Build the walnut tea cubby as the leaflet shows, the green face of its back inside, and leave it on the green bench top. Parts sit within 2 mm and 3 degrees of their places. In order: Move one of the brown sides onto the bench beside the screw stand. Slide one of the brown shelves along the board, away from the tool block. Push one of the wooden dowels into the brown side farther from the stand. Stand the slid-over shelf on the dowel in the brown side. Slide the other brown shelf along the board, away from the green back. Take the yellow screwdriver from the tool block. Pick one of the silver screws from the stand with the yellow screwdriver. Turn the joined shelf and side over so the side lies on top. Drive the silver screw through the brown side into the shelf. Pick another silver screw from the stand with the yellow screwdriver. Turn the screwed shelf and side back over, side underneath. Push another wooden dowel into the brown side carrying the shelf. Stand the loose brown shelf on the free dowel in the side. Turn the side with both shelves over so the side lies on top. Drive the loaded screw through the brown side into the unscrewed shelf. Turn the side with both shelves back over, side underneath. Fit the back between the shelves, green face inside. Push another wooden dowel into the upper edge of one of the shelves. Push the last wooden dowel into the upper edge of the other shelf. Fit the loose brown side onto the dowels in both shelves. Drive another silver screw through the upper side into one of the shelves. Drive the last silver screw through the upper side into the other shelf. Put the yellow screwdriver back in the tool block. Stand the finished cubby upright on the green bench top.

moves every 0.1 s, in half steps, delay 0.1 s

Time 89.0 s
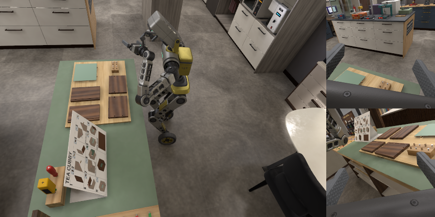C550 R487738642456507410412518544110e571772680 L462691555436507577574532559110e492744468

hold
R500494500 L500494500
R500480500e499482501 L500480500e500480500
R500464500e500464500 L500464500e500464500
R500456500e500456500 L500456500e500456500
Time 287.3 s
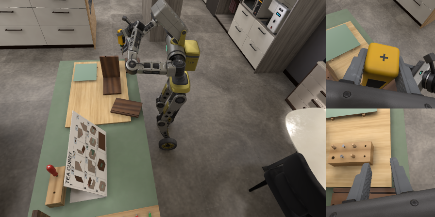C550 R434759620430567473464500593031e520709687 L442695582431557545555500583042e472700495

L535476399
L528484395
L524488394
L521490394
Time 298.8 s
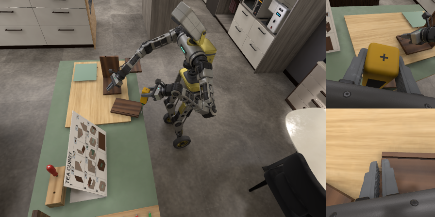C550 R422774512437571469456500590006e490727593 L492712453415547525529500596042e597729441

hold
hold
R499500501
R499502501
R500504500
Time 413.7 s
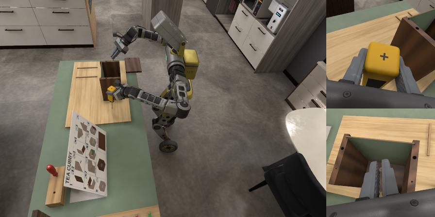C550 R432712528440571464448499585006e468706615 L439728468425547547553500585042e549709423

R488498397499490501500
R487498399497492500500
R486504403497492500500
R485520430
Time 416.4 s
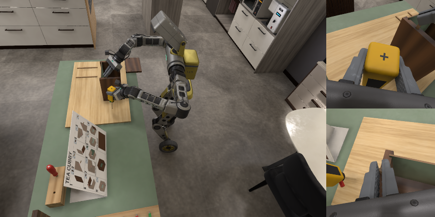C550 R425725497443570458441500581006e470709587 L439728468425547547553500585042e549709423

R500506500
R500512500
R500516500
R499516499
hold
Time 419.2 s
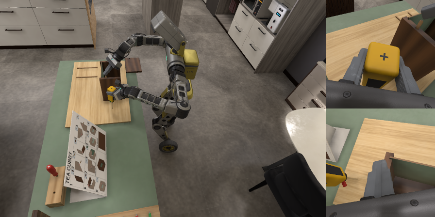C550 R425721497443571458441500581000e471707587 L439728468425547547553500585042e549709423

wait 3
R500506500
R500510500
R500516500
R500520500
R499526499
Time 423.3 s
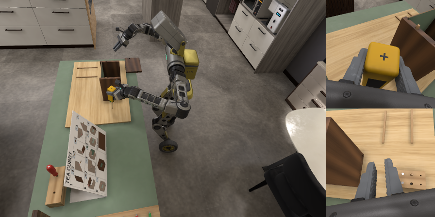C550 R427730580436571470457500590015e486722657 L439728468425547547553500585042e549709423

R485586554
R484588553500504500503
R482590546
R480590533
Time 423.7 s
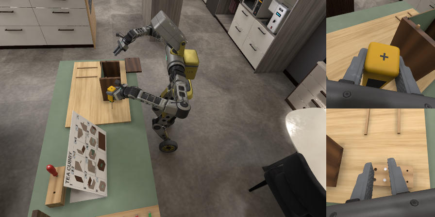C550 R424749592435571471460500591024e497729666 L439728468425547547553500585042e549709423

R481578515
R484558499
R491530495
hold
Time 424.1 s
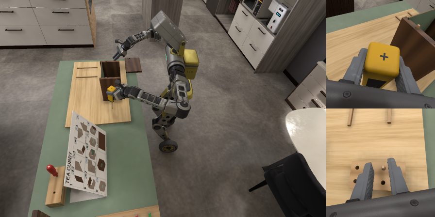C550 R420766596435571472460500592024e500735667 L439728468425547547553500585042e549709423

hold
hold
R490518496
R480534492
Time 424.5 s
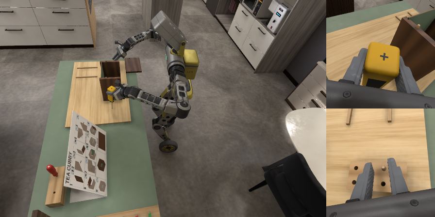C550 R419768595435571472460500592024e500736667 L439728468425547547553500585042e549709423

R484534494
R494524497500502500500
R500518500
R500516500
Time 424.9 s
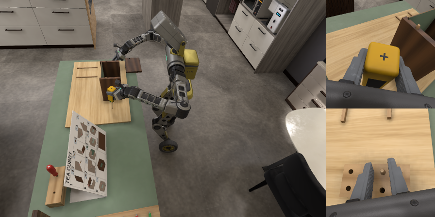C550 R417774594435571472461500592024e499739665 L439728468425547547553500585042e549709423

R501510501
R501504501
hold
R500500500
R500500500500500500476
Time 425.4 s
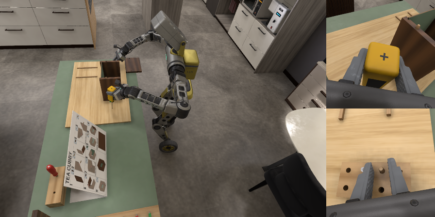C550 R417776594435571472461500592024e499739665 L439728468425547547553500585042e549709423

hold
hold
hold
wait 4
R500470500
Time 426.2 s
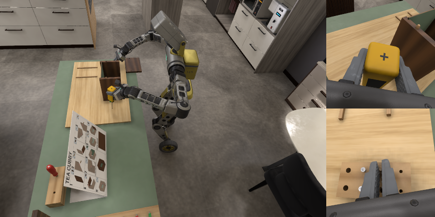C550 R417776594435571472461500592006e499739665 L439728468425547547553500585042e549709423

R501442501e493474505
R510434504e498470509
R519438506e503472511
R526424513e509466517
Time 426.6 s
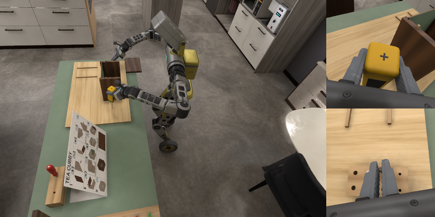C550 R417766595435571472461500592006e498735666 L439728468425547547553500585042e549709423

R533408514e511460518
R537400515
R537398515
R537398515
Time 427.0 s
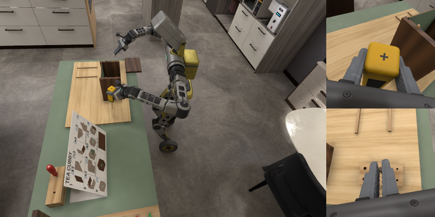C550 R424747598435571472461500592006e501727670 L439728468425547547553500585042e549709423

R537398515
R536398514
R531402504
R516422468
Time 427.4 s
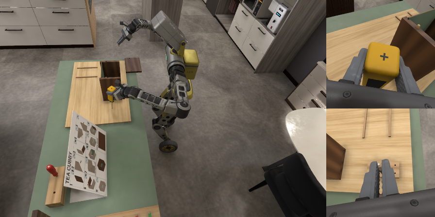C550 R433722601435571472461500592006e500718670 L439728468425547547553500585042e549709423

R498446431
R483472406e423468430
R473490396
R470496394
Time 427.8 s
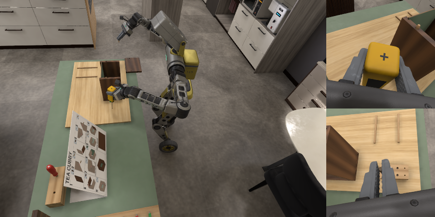C550 R432712585435571473461500592006e485711656 L439728468425547547553500585042e549709423

R471498395
R471498395
R471498395
R471498395
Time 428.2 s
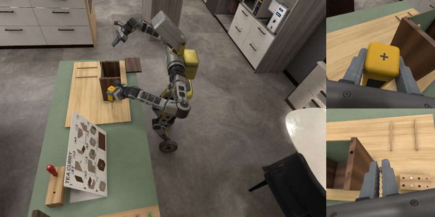C550 R426712562435571473461500592006e473708636 L439728468425547547553500585042e549709423

R471502401
R474520430
R479534464
R488526489
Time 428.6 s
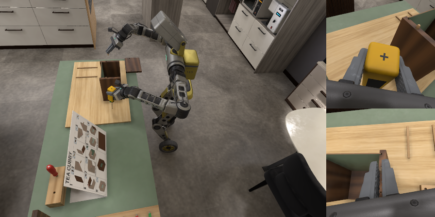C550 R421713545435571473461500592006e469706624 L439728468425547547553500585042e549709423

hold
R501500501
hold
hold
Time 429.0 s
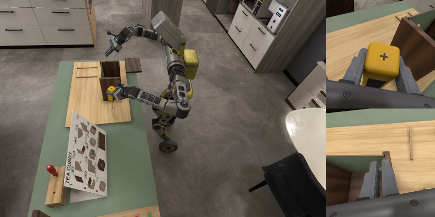C550 R419717543435571472461500592006e469708623 L439728468425547547553500585042e549709423

hold
R496510499
R491518498
R490522496
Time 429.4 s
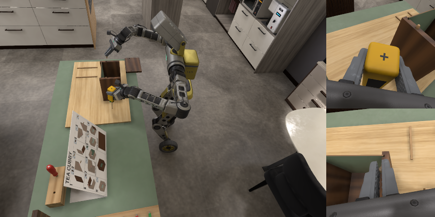C550 R419718543435571472461500592006e469709623 L439728468425547547553500585042e549709423

R490520496
R494518497
R499514499
R500508500
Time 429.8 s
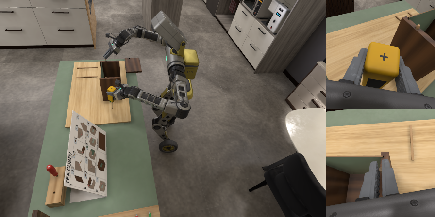C550 R417722543435571472461500592006e469711623 L439728468425547547553500585042e549709423

hold
hold
R500502500
R501504501
R501506501
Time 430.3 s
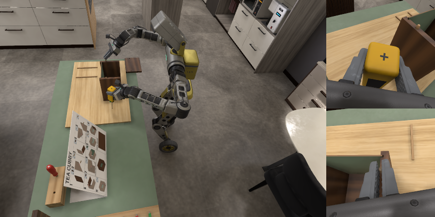C550 R417723543435571472461500592006e469712623 L439728468425547547553500585042e549709423

R500506500
R500506500
R500506500
R500504500
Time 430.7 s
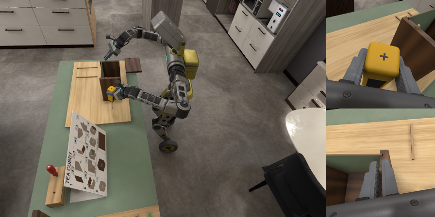C550 R417724543435571472461500592006e469713623 L439728468425547547553500585042e549709423

hold
hold
R500506500
R500512500
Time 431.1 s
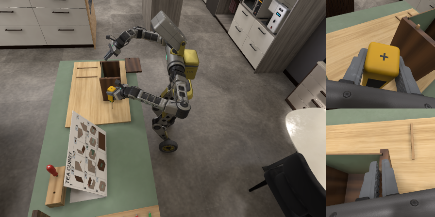C550 R417725543435571472461500592006e469713623 L439728468425547547553500585042e549709423

R499516499
R499518499
hold
R500512500
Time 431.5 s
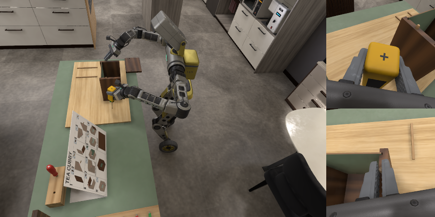C550 R417726543434570472461500592006e469714623 L439728468425547547553500585042e549709423

hold
hold
R500504500
R501498501
R501496501
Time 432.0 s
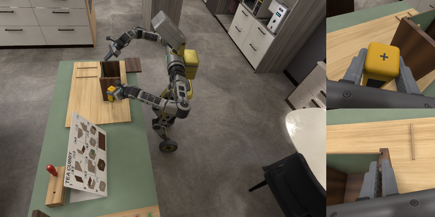C550 R417726543434570472461500592006e469714623 L439728468425547547553500585042e549709423

R503496500501500499514
hold
hold
hold
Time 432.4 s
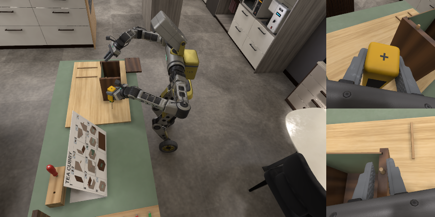C550 R417726543435571473461500592020e469713623 L439728468425547547553500585042e549709423

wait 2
R500498500
R500482500
R500468500
R500474500
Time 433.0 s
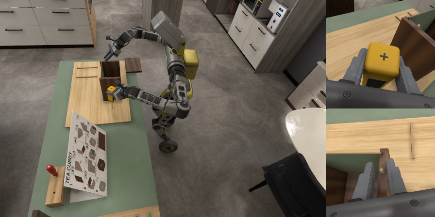C550 R417725543435571473461500592020e469712623 L439728468425547547553500585042e549709423

hold
hold
R499500501500500500480
hold
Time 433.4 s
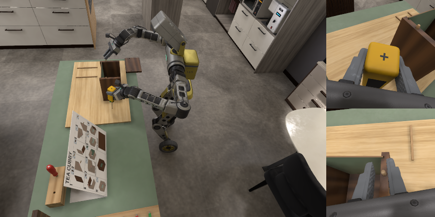C550 R417721543435571473461500592020e469711622 L439728468425547547553500585042e549709423

hold
hold
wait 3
R500504500
R500510500
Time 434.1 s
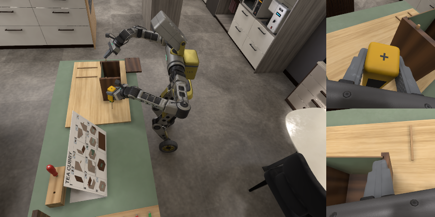C550 R417721543435571473461500592000e469711622 L439728468425547547553500585042e549709423

R500516500
R500520500
R499524499
R499534499
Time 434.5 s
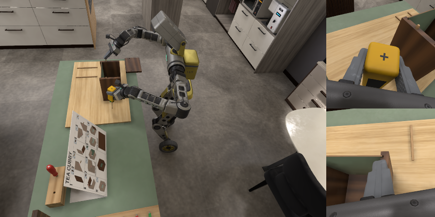C550 R417723543434570472461500592000e469712623 L439728468425547547553500585042e549709423

R499538499
R496544499
R496548499
R494550497
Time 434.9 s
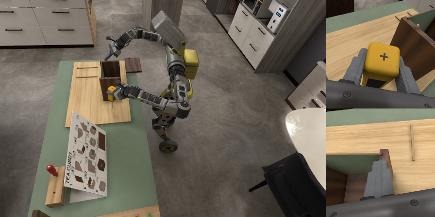C550 R417726543433568471461500592000e469714624 L439728468425547547553501585042e549709423

R494552497
hold
hold
R496538499
R499524499
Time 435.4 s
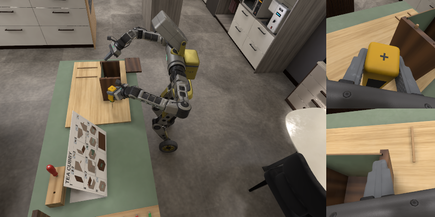C550 R417726543432567471461500592000e469715624 L440728468425547547553501585042e549709423

R500508500
R501492501
R503468500
R505448507500500500500
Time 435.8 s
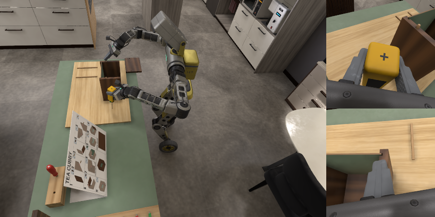C550 R416726543435571473461500592000e469713623 L439728468425547547553500585042e549709423

R512452538499500504500
R516468574496500507510
R516488596495500509507
R512504603496502510509
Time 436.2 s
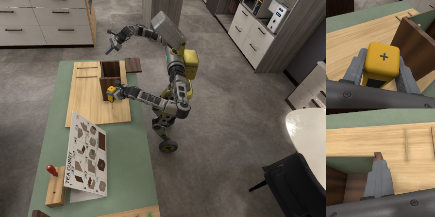C550 R419716551433568472461500592000e470710630 L439728468425547547553500585042e549709423

R498518603496506513500
R482530600496510513508
R463538594495512514500
R453542587495514514508
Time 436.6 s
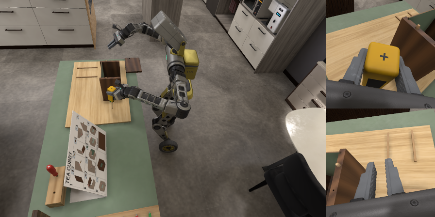C550 R417720575425560473466500594016e482719653 L439728468425547547553500585042e549709423

R449544586496516516500
R449542583496518516505e540524539
R458536570496514513500
R470526551496510510500
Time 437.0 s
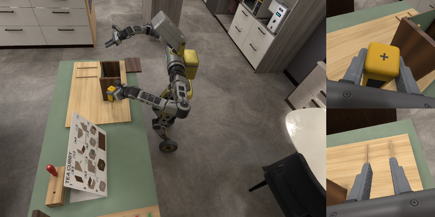C550 R406730594416550481477499597029e491725662 L439728468425547547553500585042e549709423

R484516526
R495504509
hold
hold
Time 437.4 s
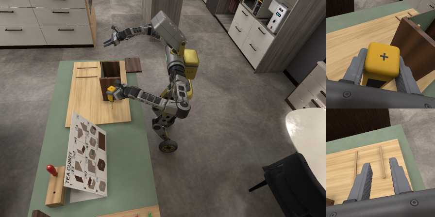C550 R403732598414547483480500598029e492726663 L439728468425547547553500585042e549709423

hold
B494500504
B483500510
B470500518
B458499524
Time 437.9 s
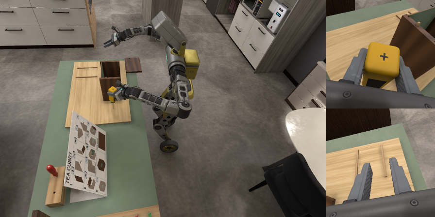C550 R405733597414548481479500598029e494726663 L442729466425547546552500585042e554709423

R503498500 L504496498 B448498529
B442498533
R503498500 B438498536
R501500499 B436498537
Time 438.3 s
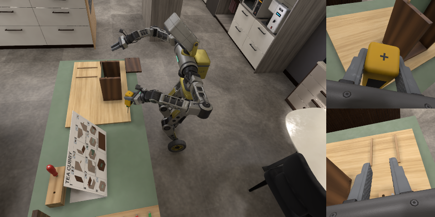C550 R423732586416547474471500596029e506726659 L472728459421547539545500589042e586708426

B437498536
L501498501 B441498534
B448498531
B456499526
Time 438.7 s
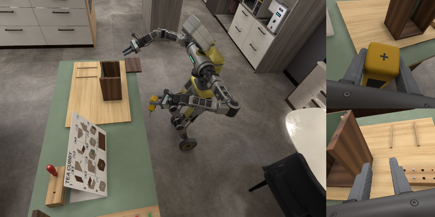C550 R448732574419547465461500592029e522726656 L510728453417547530534500594042e628708433

B466499520
B477500513
R497502503 L496500502 B490500506
hold
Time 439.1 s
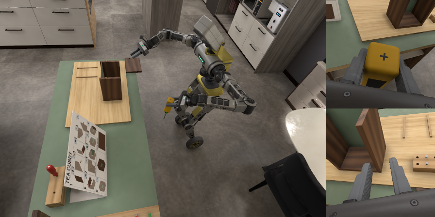C550 R463732568421547460455500589029e531726654 L533728452415547525528500596042e651708439

hold
hold
hold
hold
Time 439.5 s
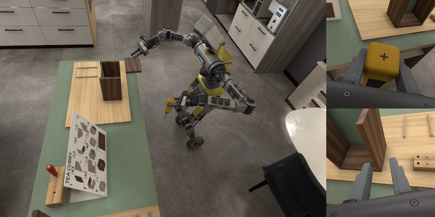C550 R463732568421547460455500589029e531726655 L532728452415547525528500596042e651708439

hold
hold
R501502499500498500500
R505506494503494500500
R509512490504488501500
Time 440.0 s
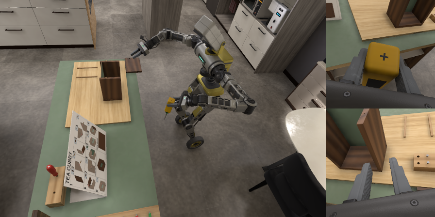C550 R463733568422547459453500589029e532726655 L533728452415547525528500596042e651708439

R515516484504482501500
R519520479506478503500
R523524475507474504500
R528526472507468504500
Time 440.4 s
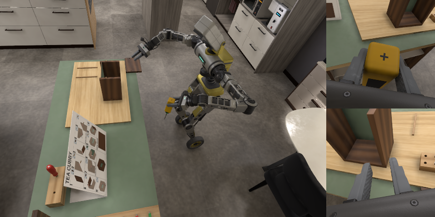C550 R467737564428548451441495581029e533727656 L533728452415547525528500596042e651708439

R534526469507464507500e509514508
R539526466505462510500e510518509
R544524467503460511500e512516511
R548520468501460514500e513514512
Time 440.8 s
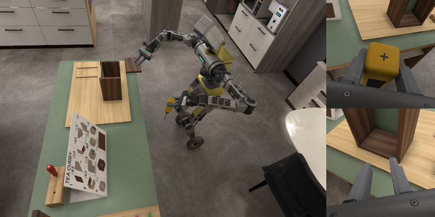C550 R473742558439547437425489565029e534730658 L533728452415547525528500596042e651708439

R550518469497458519500e515512513
R551514471494460522500e516512518
R550506475490464526500e516514515
R549500479486466528500e518514516
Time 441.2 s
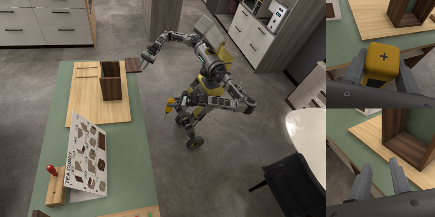C550 R484746551455539420411478540029e537733661 L533728452415547525528500596042e651708439

R542494487483472530500e519512518
R535488494482480535500e519510518
R530486503479488538500e521510516
R520484510479496538500e522510517
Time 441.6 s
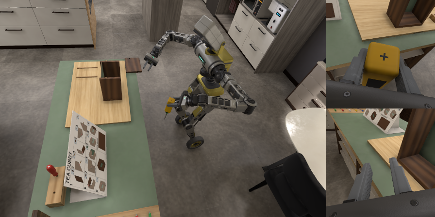C550 R494744548466516407412459525029e542736665 L533728452415547525528500596042e651709439

R509482519479504538500e521508516
R501482528482512538500e521506516
R489488539485524537500e521502519
R482492546489530536500e521504516
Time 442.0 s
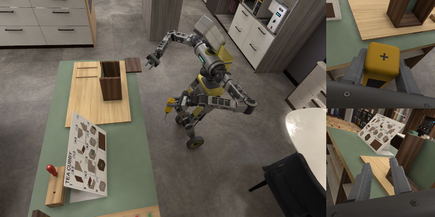C550 R495741552461495408425443534029e546737668 L533728452415547525528500596042e651708439

R476500556496538534500
R472508564501544531500
R469516569508548527500
R469524575515550522500
